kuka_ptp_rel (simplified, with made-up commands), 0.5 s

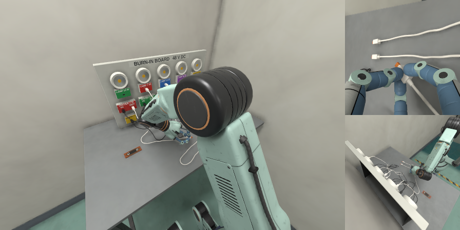R joints -7 17 105 -44 80 -38, 384 -120 858, -30 -70 -65, 26 59 -76, 6, tips 0 -7 142, 12 3 144, -12 3 144. Torso joints 87. Base. Head -31 39. Camera 75 165 1344, 66 -41 -63, -52 -85 0

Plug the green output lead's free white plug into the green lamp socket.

PTP_REL {A1 -7.56, A2 -7.50, A3 -0.14, A4 -6.57, A5 -0.07, A6 -11.54}
GRIP(0.0)
SET_middle({middle_x 1.3, middle_y -0.1, middle_z -0.1})
